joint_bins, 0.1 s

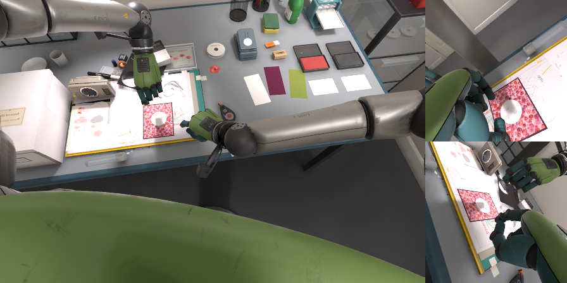R joints 72 16 -116 113 11 -48 69, 370 115 88, 17 10 -98, 46 87 17, 0, tips 32 78 94, 29 110 122, 6 40 64, -10 38 59, -22 37 55. L joints 85 43 -119 72 -57 88 43, 463 315 100, -5 4 -100, 93 36 -3, 18, tips 17 -24 106, 17 -70 108, 6 -44 74, -10 -40 66, -21 -39 59. Camera 107 14 681, 39 9 -92, 23 -97 0

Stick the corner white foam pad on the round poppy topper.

131 134 127 134 128 129 128 0 128 128 128 128 128 128 128 128 128 128 128 128 128 128 128 128 128 128 128 128 128 128 49 128 128 128 128 128 128 128 128 128 128 128 128 128 128 128
